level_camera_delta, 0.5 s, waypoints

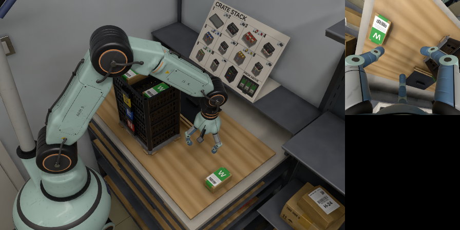R 113 904 752, -5 100 5, -63 -7 78, 88, tips 0 -52 147, 45 26 146, -45 26 146. Base. Camera 1091, 0 71 70, 100 0 0

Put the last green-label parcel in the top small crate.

R553604444495501495501t500500499i501501500m500500500 B500500500
